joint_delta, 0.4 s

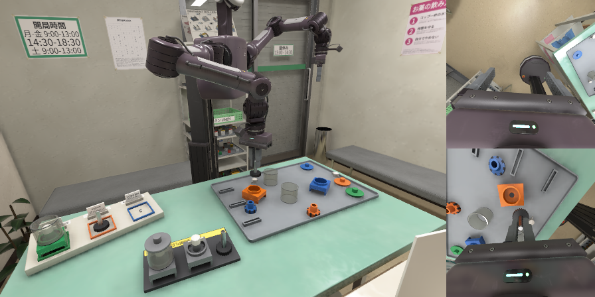R joints 83 93 -105 130 -72 -14 51, 290 -352 118, 1 1 -100, -96 28 0, 11. L joints 145 42 -137 100 -80 36 134, 483 284 377, 0 0 -100, 0 -100 0, 110. Torso joints 844. Base. Camera 465 -1060 452, -37 86 -35, 93 38 -5

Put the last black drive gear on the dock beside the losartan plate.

R500733471524529501294496 L496501499501504497502500 T503 B500500500
